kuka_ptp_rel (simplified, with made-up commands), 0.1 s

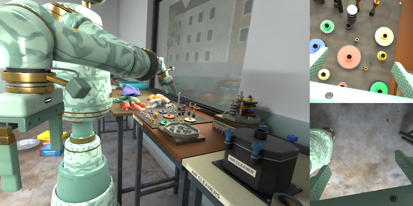R joints 70 15 97 117 67 123 6, 141 -580 167, 0 0 -100, 0 -100 0, 110. L joints 65 45 -76 117 76 -113 -54, 483 224 171, 47 19 -86, 37 -93 0, 110. Torso joints 442. Base. Camera 322 -858 338, 5 98 -21, 100 -4 6

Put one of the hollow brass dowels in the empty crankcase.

R: PTP_REL {A1 0.03, A2 0.05, A3 0.02, A4 0.05, A5 -0.01, A6 0.01, A7 -0.10}
L: PTP_REL {A1 -0.30, A2 -0.16, A3 -0.14, A4 -0.09, A5 -0.52, A6 0.20, A7 0.08}
